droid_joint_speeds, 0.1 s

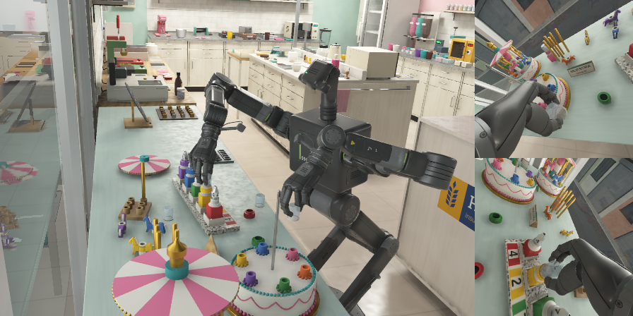R joints 129 27 -114 94 100 -48 32, 551 -32 135, 0 1 -100, 81 58 1, 29, tips 15 24 124, 24 68 125, 6 67 125, -10 43 56, -22 42 51. L joints 135 70 -107 113 82 -77 47, 484 330 164, 0 0 -100, -100 -6 0, 26, tips 15 -26 124, 24 -67 125, 6 -68 125, -10 -43 56, -22 -41 51. Torso joints 216. Base. Camera 1279 1146 724, -55 -76 -35, -82 57 5

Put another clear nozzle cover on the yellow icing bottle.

[0.12, 0.01, 0.21, -0.12, 0.23, -0.27, -0.20, 0.66, 0.000, -0.013, 0.001, 0.001, 0.014, 0.000, 0.000, 0.016, 0.002, 0.000, 0.000, 0.000, 0.000, 0.000, 0.000, 0.01, 0.01, 0.00, 0.01, 0.00, -0.01, 0.00, 0.88, 0.000, 0.000, 0.000, 0.000, 0.000, 0.000, 0.000, 0.000, 0.000, 0.000, 0.000, 0.000, 0.000, 0.000, 0.000, 0.000, 0.000, 0.000, 0.00]
